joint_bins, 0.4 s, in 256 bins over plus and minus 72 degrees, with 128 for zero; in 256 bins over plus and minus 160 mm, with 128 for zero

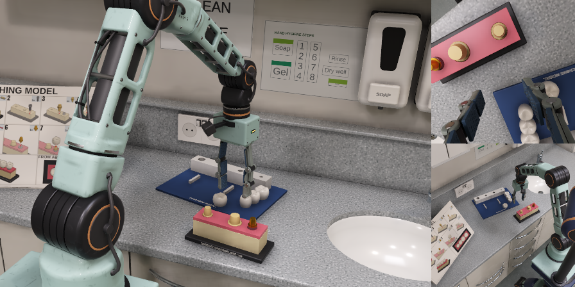R joints 11 22 -5 103 1 53 4, 492 -127 117, 2 -2 -100, 33 94 -2, 60. Torso joints 355. Base. Camera -515 -394 639, 88 28 -37, 32 -95 4

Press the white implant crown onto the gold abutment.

127 146 142 106 121 134 85 112 128 128 128 128
